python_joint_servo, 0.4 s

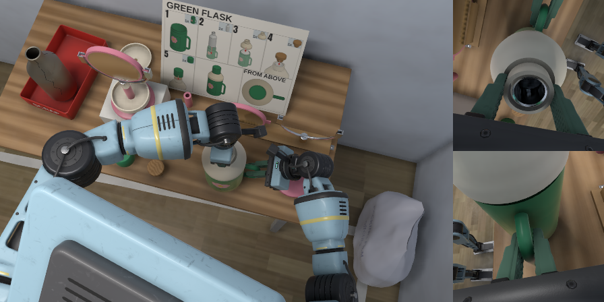R joints 50 22 -36 67 -98 79 -78, 515 -117 853, -6 73 -68, 100 8 0, 14. L joints 96 1 -92 65 -94 86 -18, 508 -36 982, 0 0 -100, -99 -12 0, 55. Torso joints 502. Base. Camera 205 -124 2024, 28 7 -96, 25 -97 0
right.servo_j([0.867, 0.382, -0.626, 1.167, -1.702, 1.379, -1.359])
right.gripper.move(0.014)
left.servo_j([1.679, 0.016, -1.609, 1.140, -1.640, 1.499, -0.318])
left.gripper.move(0.055)
torso.move(0.502)
base.move(0.000, 0.000, 0.000)

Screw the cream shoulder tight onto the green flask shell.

right.servo_j([0.871, 0.381, -0.629, 1.165, -1.704, 1.381, -1.352])
right.gripper.move(0.000)
left.servo_j([1.688, 0.008, -1.628, 1.131, -1.631, 1.490, -1.146])
left.gripper.move(0.045)
